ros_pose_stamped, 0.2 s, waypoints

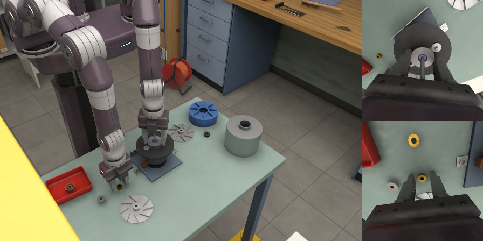R 411 -156 18, 0 0 -100, 0 100 0, 36. L 390 10 112, 0 0 -100, 71 71 0, 51. Base. Camera 1041 -425 886, -57 49 -66, 64 77 2
right_pose: {position: {x: 0.4108, y: -0.1559, z: 0.0182}, orientation: {x: 0.002, y: -1.000, z: -0.001, w: 0.002}}
right_gripper: {position: 0.0357}
left_pose: {position: {x: 0.3902, y: 0.0100, z: 0.1119}, orientation: {x: -0.383, y: -0.924, z: 0.001, w: 0.001}}
left_gripper: {position: 0.0510}
base: {forward: 0.0000, left: 0.0000, turn_left: 0.000}

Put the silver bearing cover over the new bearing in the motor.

right_pose: {position: {x: 0.4106, y: -0.1559, z: 0.0183}, orientation: {x: -0.003, y: -1.000, z: -0.003, w: 0.001}}
right_gripper: {position: 0.0000}
left_pose: {position: {x: 0.3903, y: 0.0100, z: 0.1116}, orientation: {x: -0.383, y: -0.924, z: 0.001, w: 0.001}}
left_gripper: {position: 0.0680}
base: {forward: 0.0001, left: 0.0001, turn_left: 0.000}
